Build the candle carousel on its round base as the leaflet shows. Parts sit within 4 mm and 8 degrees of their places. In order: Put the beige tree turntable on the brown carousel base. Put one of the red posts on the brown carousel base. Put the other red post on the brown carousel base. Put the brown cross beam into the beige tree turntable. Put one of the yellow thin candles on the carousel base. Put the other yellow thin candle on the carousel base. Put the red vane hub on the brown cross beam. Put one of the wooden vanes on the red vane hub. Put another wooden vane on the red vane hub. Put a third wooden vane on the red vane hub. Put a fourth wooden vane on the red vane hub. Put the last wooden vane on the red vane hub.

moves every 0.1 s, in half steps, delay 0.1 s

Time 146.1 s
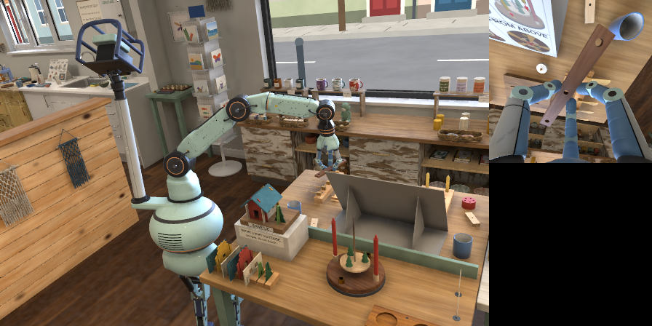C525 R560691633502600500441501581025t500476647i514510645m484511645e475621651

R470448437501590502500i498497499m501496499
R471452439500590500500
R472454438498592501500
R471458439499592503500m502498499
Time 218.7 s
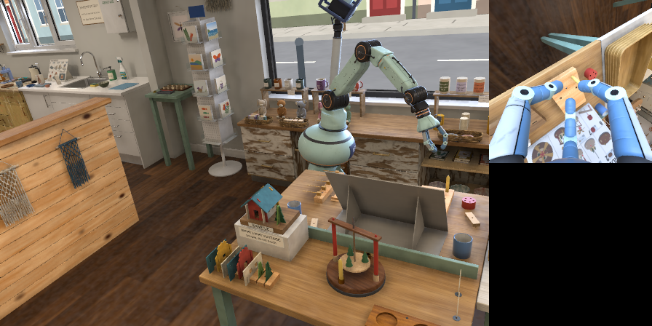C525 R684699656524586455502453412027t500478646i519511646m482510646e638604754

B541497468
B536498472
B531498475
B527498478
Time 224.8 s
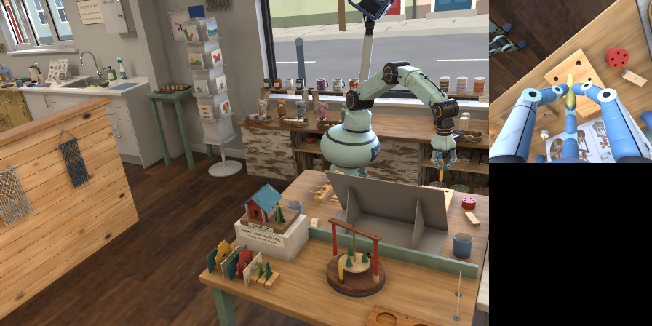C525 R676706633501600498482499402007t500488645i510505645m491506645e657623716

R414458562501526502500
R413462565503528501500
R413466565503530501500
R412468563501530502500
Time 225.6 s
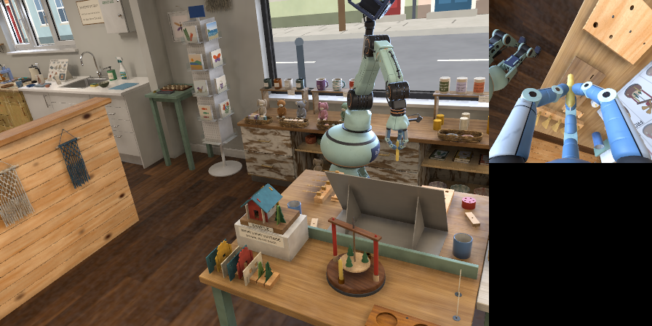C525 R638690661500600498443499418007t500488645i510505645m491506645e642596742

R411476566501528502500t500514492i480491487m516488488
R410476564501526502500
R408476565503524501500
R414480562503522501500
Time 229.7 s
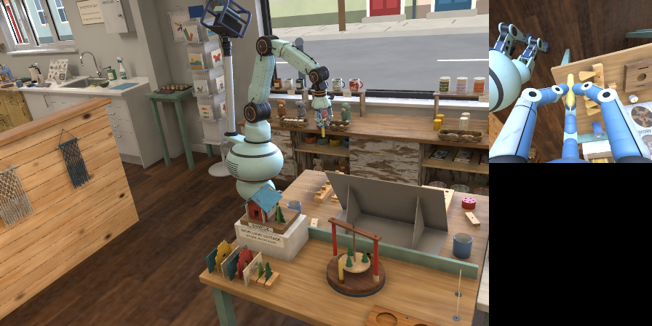C525 R570680730501600499524499403007t500488645i510506645m490506645e514586789

B446504561
B450504556
B455504550
B460503545
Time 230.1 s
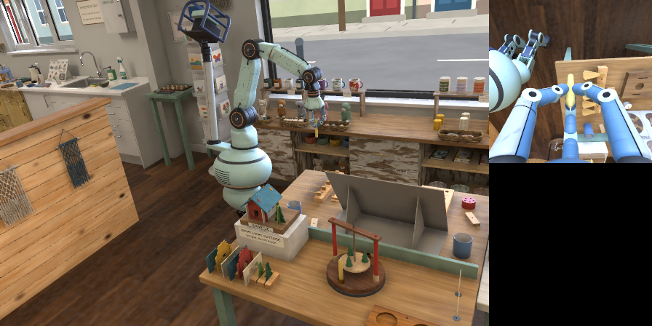C525 R562680732501600499542499409007t500488645i510506645m490506645e496586779

B465503540
B470503534
B475503528
B481502521
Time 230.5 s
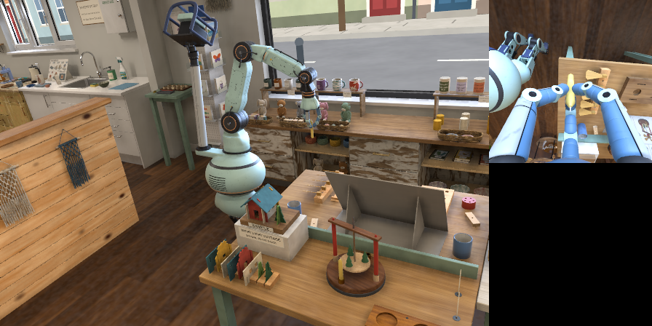C525 R558680732501600500552499415007t500488645i510506645m490506645e486586771

B487502515
B493501509
hold
B498501501
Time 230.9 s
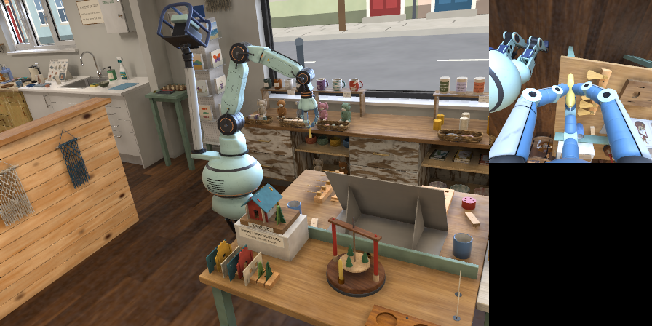C525 R555680732501600500557499418007t500488645i510506645m490506645e482586768

B494503503
B490505506
B487506509
B484507511
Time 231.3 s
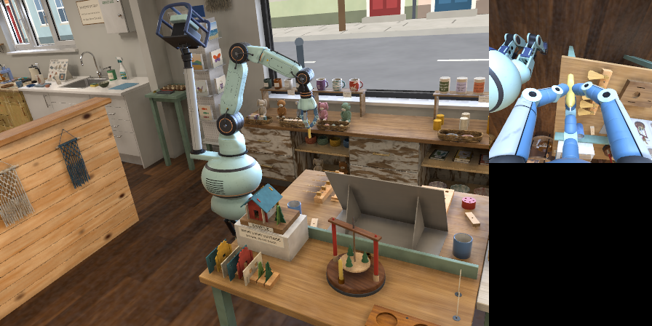C525 R554681732501600500558499419007t500488645i510506645m490506645e480586767

B480509513
B477511515
B474512517
B471513519
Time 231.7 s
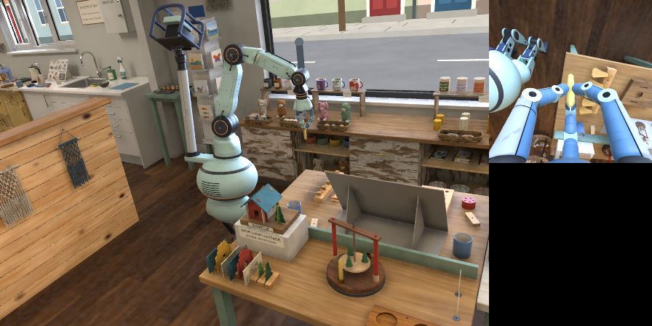C525 R548681731501600500561499421007t500488645i510506645m490506645e473586762

B467515522
Rt501515491m517487488 B464516524
B462517525
B460519527
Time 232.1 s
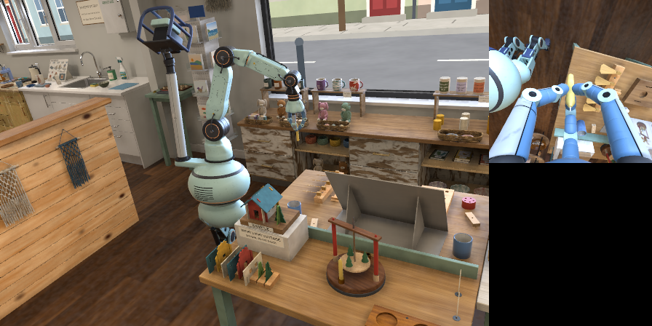C525 R537680728501600500566499425007t500489645i510506645m490506645e460586755

B457520529
B454521530
B451522532
B448523534
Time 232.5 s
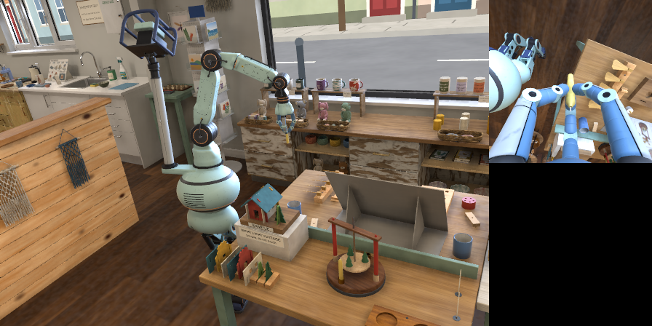C525 R523680724501600500572499431007t500489645i510506645m490506645e445586744

B446524536
B444524537
B442525538
B440526539
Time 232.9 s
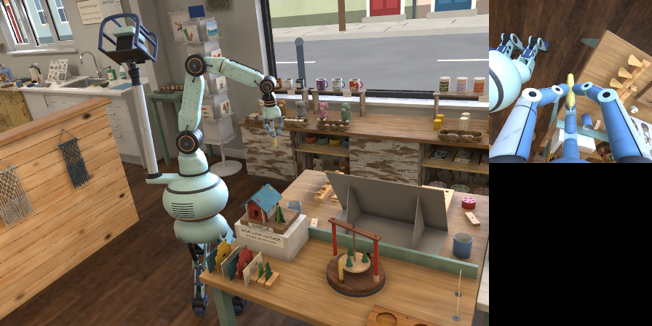C525 R507680717501600500579499439007t500489645i510506645m490506645e427586728

B439527540
B437528541
B436528542
B434529544
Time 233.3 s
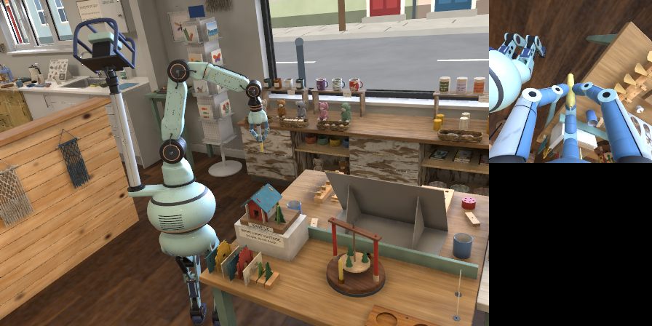C525 R489680706501600500586499449007t500489645i510506645m490506645e409586708

B434529544
B433529544
B431529544
B430530545
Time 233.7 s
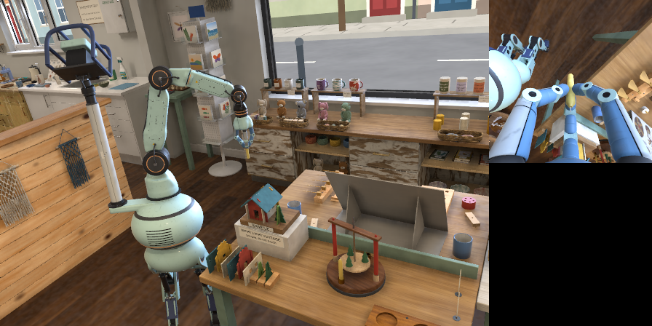C525 R472680693501600500592499461007t500489645i510506645m490506645e392586683

B430530546
B431530546
B430530546
B431530546
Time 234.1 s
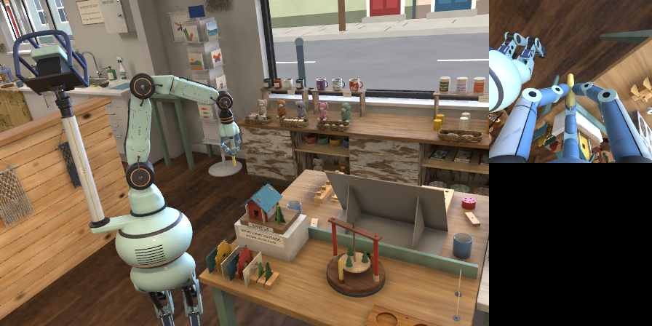C525 R458680678501600501596499473007t500489645i510506645m490506645e378586656

B431530546
B431530545
B432530544
B432530544
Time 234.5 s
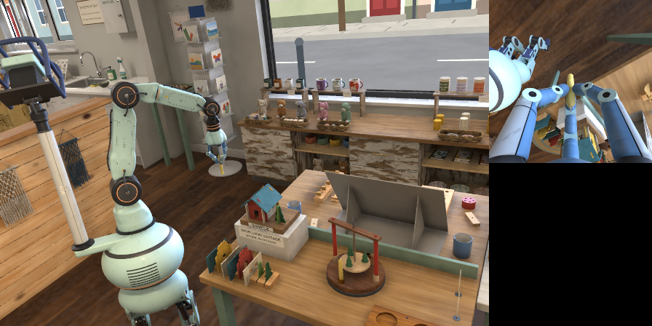C525 R442680657501600501599499488007t500489645i510506645m490506645e368586627

B434529544
B435528543
B436528542
B437527541
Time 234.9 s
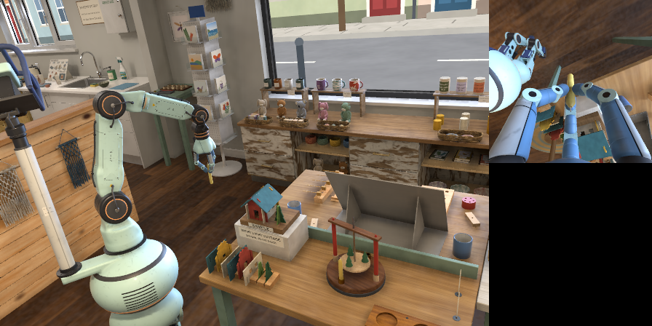C525 R433680640501600501600499500007t500489645i510506645m490506645e362586597

B440526539
B442526538
Rt501515492i479490487m518487487 B444525537
B446524536
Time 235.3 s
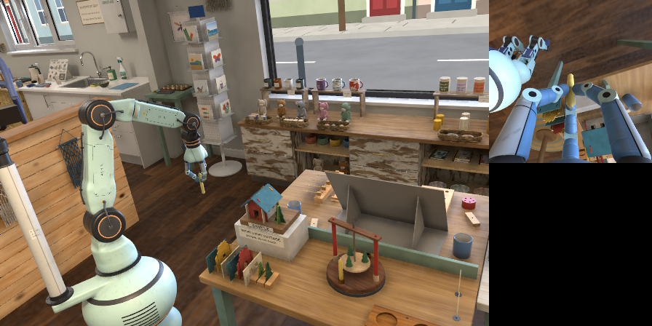C525 R426680621501600501599499512007t500489645i510506645m490506645e360586570

B447523535
B449523533
Rt501515492i481491488m517488488 B452522532
B455520530
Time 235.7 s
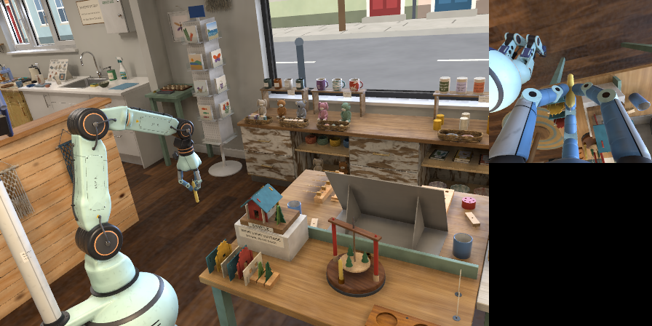C525 R421680602501600501597499524007t500488645i510506646m490506645e361586547

B458519528
Rt501514492i482491488m516488489 B461518526
Rt501514492 B464517524
Rt501514492 B466515522
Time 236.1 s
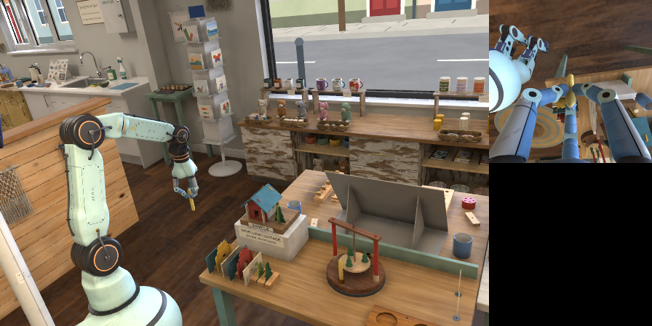C525 R418680588501600501595499533007t500488646i510506646m490506645e364586527

Rm516489489 B469514520
Ri482492489 B472513518
B476511516
B479510514
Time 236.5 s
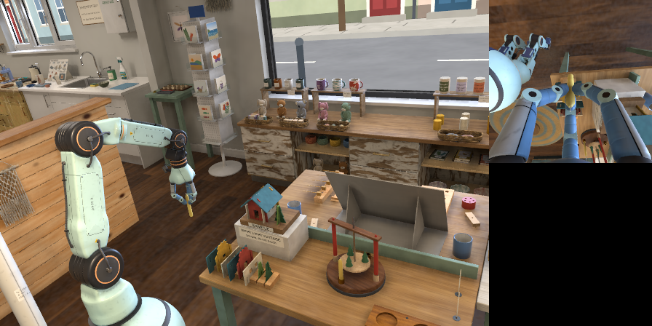C525 R418680579501600501593499538007t500488645i510506646m490506645e367586514

B483508512
B486507510
B489505507
B492504505
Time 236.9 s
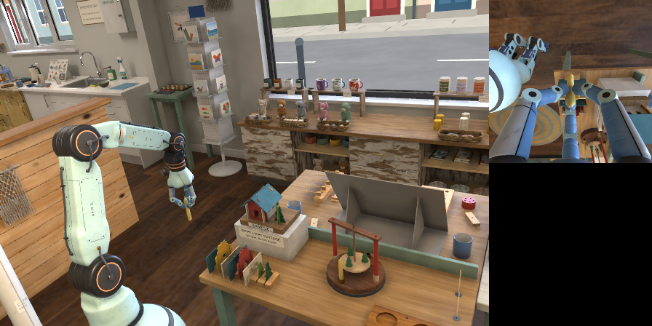C525 R417680571500600501591499542007t500488645i510506646m490506645e369586506

hold
hold
hold
hold
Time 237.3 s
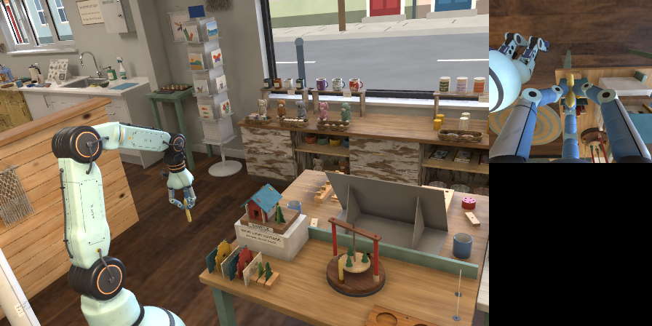C525 R417680570500600501590499543007t500488645i510506646m490506645e370586504

hold
hold
B495498502
B485494505
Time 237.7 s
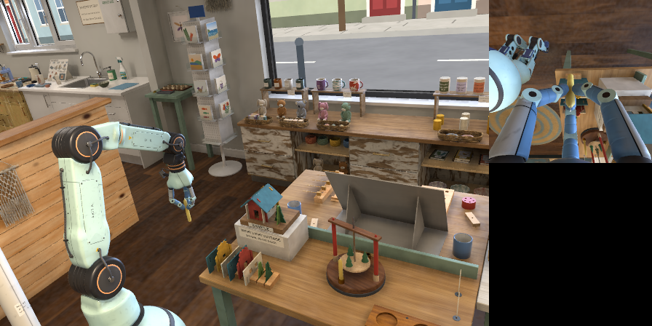C525 R417680570500600501590499543007t500488645i510506646m490506645e370586504

B474490508
B463486511
B454482514
B448480517
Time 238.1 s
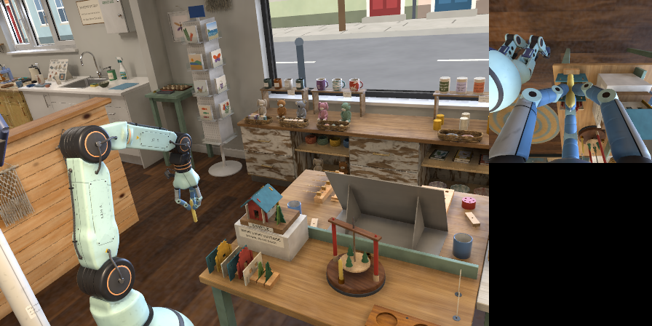C525 R425680567501600501589499545007t500488645i510506646m490506645e380586500

B444478518
B440476519
B441476519
B443478519
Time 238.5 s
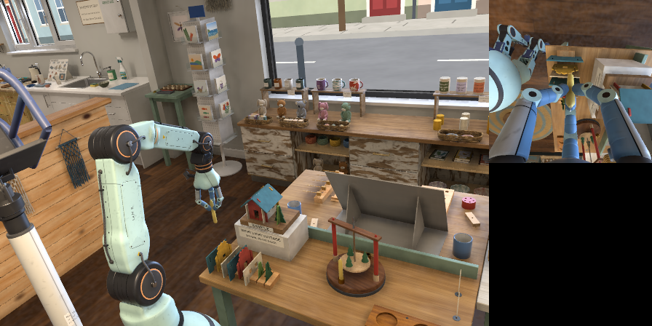C525 R442680562501600501587499549007t500488645i510506646m490506645e403586492

B447479517
B454482515
B462485512
B471489509
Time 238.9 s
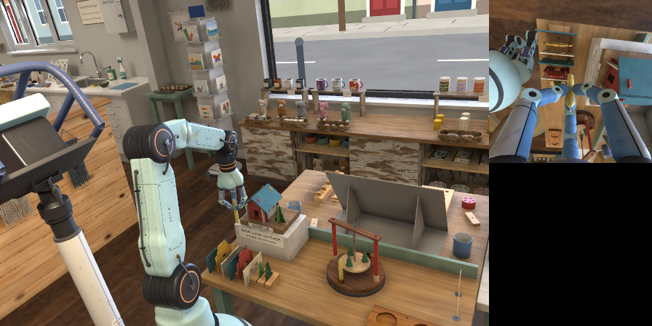C525 R465680557500600501584499554007t500488645i510506646m490506645e426586486

B482493506
B493497503
hold
hold
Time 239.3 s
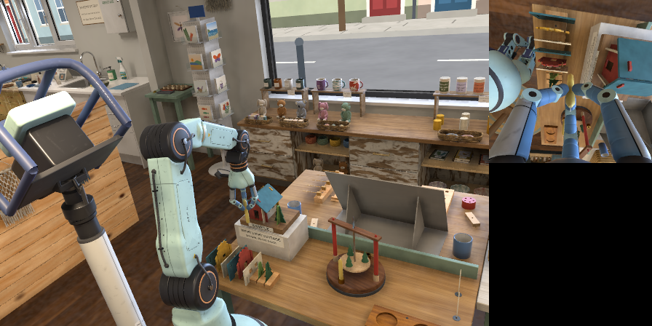C525 R472680556500600501583499556007t500488645i510506646m490506645e435586484

hold
Ri483491489
hold
hold
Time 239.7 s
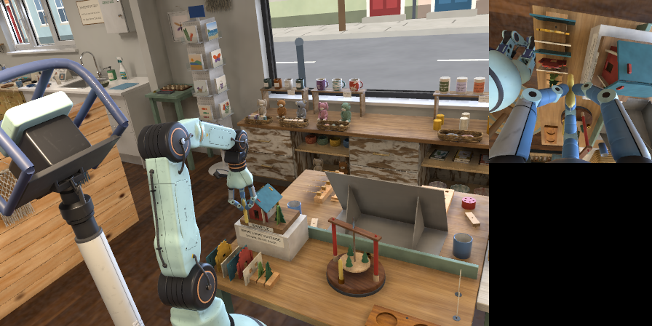C525 R471680556500600501583499556007t500488645i510506646m490506645e435586484

hold
R512502503
R528504509500502500500
R548506514500506500500
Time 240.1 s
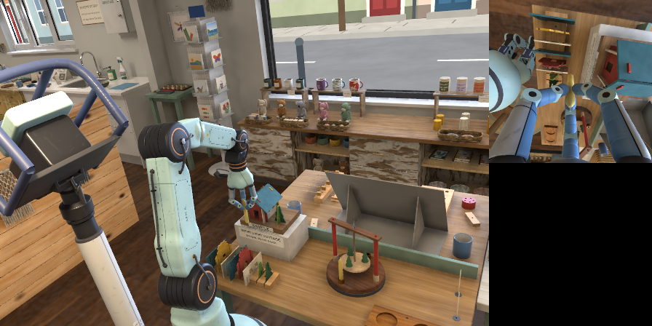C525 R472681556500600501583499556007t500488645i510506646m490506645e435586484

R566508516500508500500
R586510516500512500500
R600512513500516500500
R606514508502518499500
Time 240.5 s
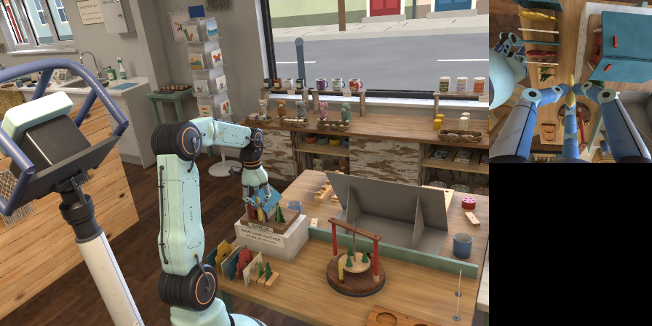C525 R486682560500600501587500550007t500488645i510506646m490506645e442589491

R609514504501518497500
R608514498499520498500
R608516492499522498500
R607518485501522497500
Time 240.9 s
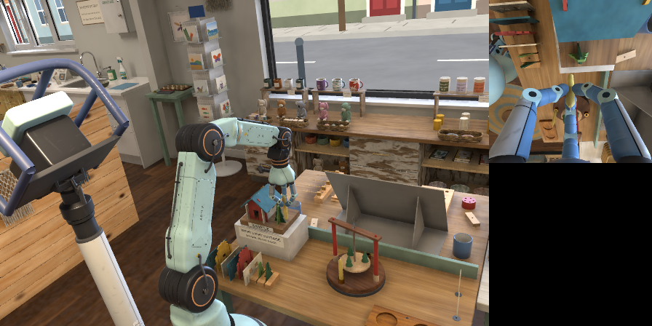C525 R510685561500600501593500537007t500488645i510506646m490506645e456595499

R607520481502522499500
R607520474502524499500
R604522469499524498500
R600524464499522498500
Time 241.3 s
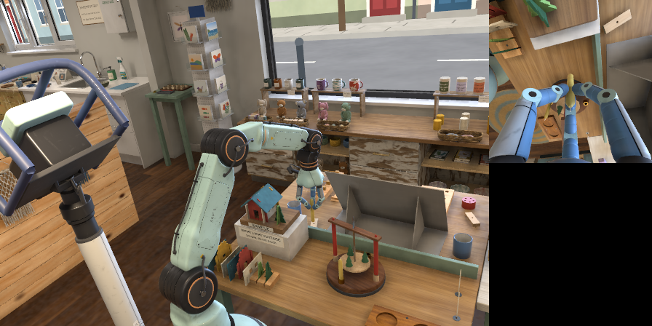C525 R534689557500600501598500521007t500488645i510506646m490506645e471602502

R598528459501522497500
R595530453501520497500
R592534450499518498500
R585542449500516500500
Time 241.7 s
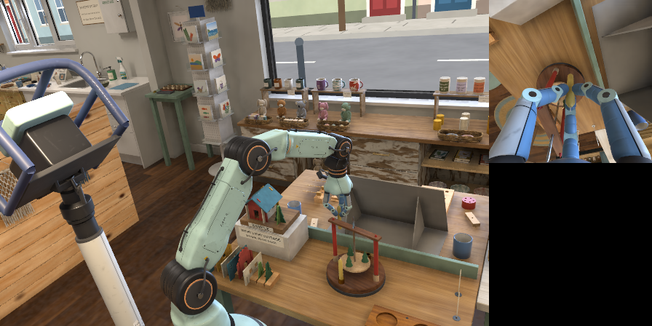C525 R556695548500600501600500504007t500488645i510506646m490506645e486611501

R574550450500516500500
R554554459499512498500
R532554473501508497500
R514544487501504497500
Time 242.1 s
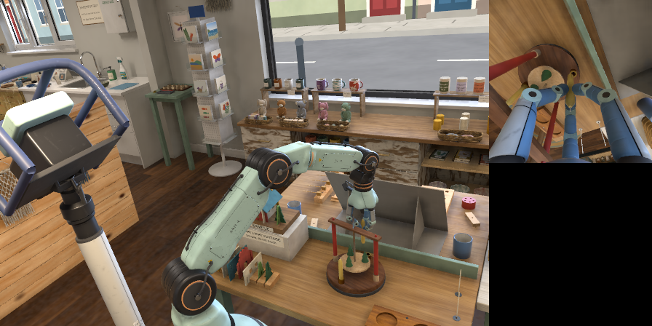C525 R572705537500600501600500493007t500488645i510506646m490506645e498620498

R505530496
R500516500
hold
hold
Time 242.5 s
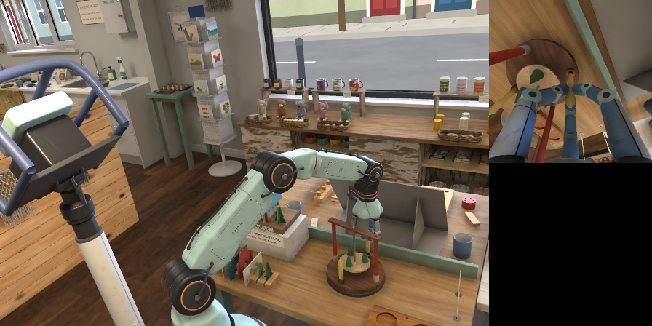C525 R574712536501600501600500491007t500488645i510506646m490506645e500623498

hold
R500502500
R500506500
R500510500
R500510500
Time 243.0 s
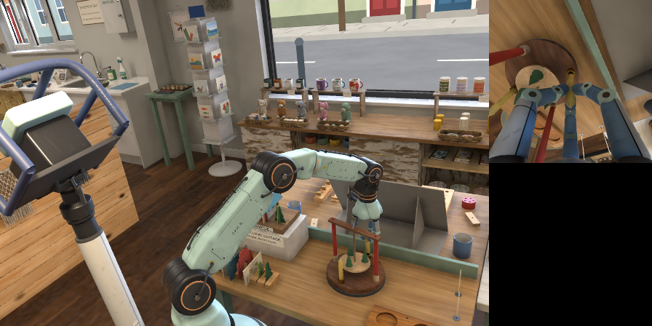C525 R574713536501600501600499491007t500488645i510506646m490506645e500623498

R501510502
R501510502
R500510500
R500510500
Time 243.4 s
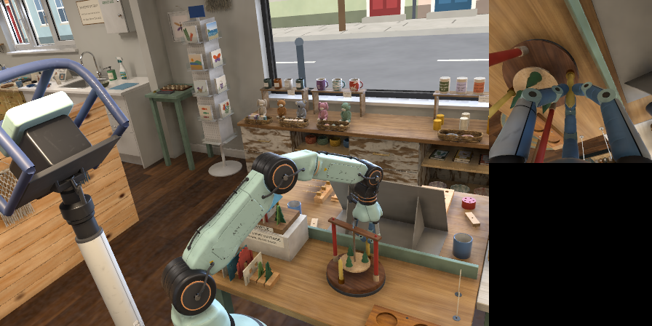C525 R574715536501600501600499491007t500488645i510506646m490506645e500624499

R500510500
R500510500
R500510500
R500510500
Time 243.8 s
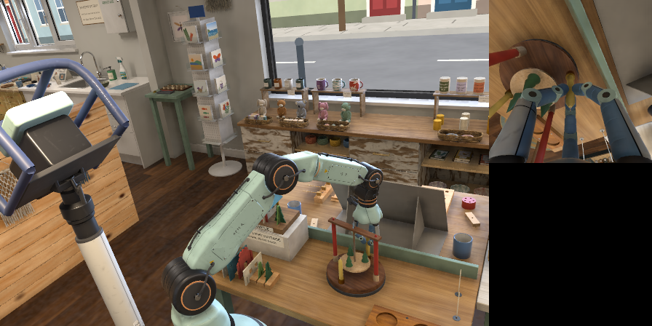C525 R574718536501600501600499491007t500488645i510506646m490506645e501625499

R500508500
hold
hold
hold
Rt500507496i491495495m509494495
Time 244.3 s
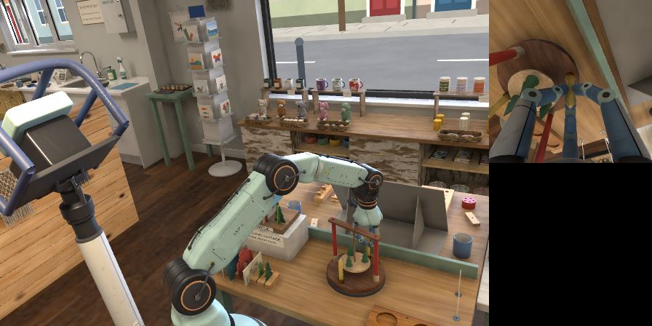C525 R574719536501600501600499491008t500488646i510506646m490506646e501625499

Rt500499500i499500500m501500500
Rt500498500i502501500m498501500
Rt500496500i503502500m496502500
Rt500493500i506504500m494504500
Rt500493500i507504500m493504500
Rt500496501i505503501m495503501
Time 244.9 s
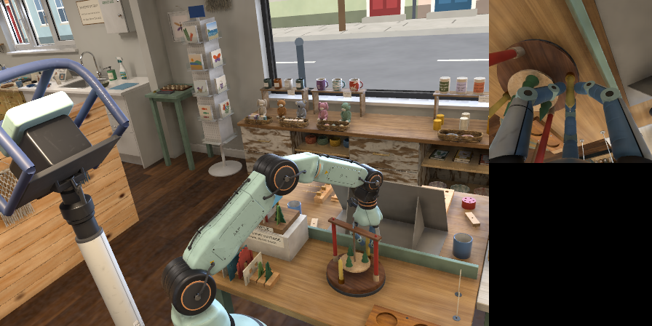C525 R574719536501600501600499491019t500482646i515508646m485509646e501625499

hold
hold
hold
hold
R500486500
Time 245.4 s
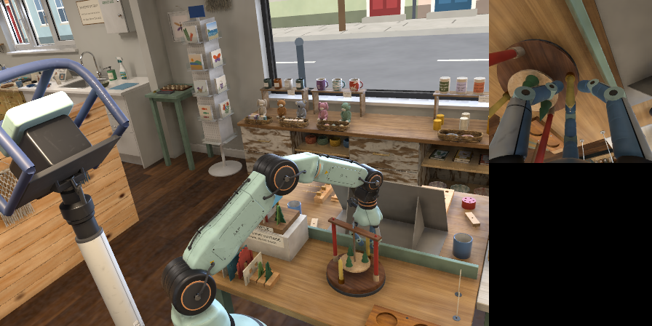C525 R574719536501600501600499491026t500479647i519510647m482511647e501625499

R500470500
R498454501
R498442501t500494500i505503500m495503500
R498432501t500482500i515509500m485509500
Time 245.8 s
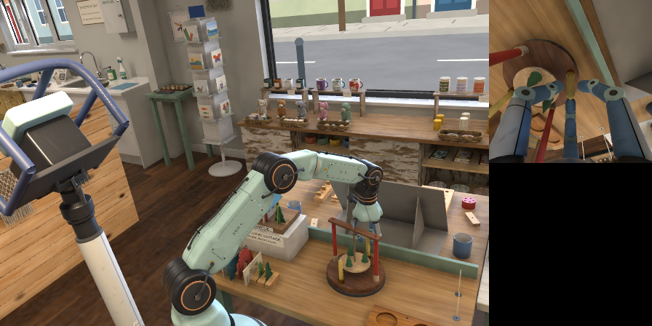C525 R574713536501600501600499491026t500479647i519511647m481511647e500623498

R492426501t500482500i516509500m484509500
R476414504
R458406508
R435412511m498501500
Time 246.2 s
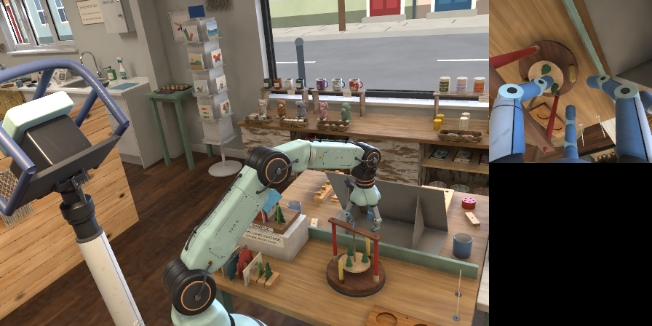C525 R572700536501600502600499491058t500462647i532518647m468519647e495616497

R415424516
R403442519500492500500
R395460520504482498500
R389476521507468497500
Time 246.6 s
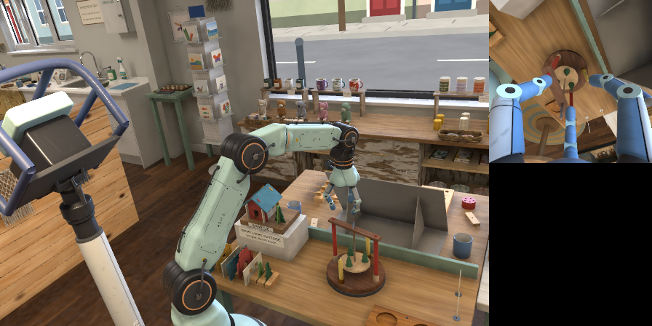C525 R557682539502600502600499492065t500460647i535520647m465520647e480603494

R385488518509458496500
R384500519512450492500
R386510520513446490500
R388520519512444488500
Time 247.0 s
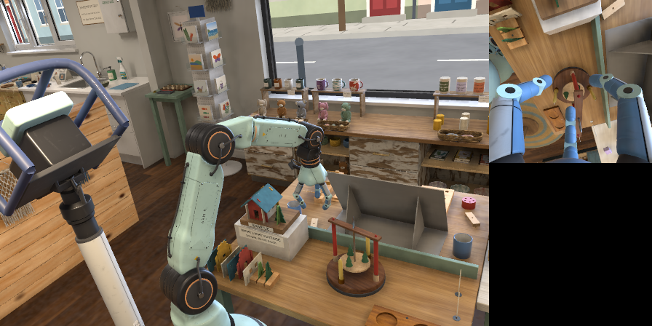C525 R532677543504600508598494518065t500460647i535520647m465520647e459591488

R390530518511442486500
R393538519511442484500
R394542518510444483500
R398548517508450483500
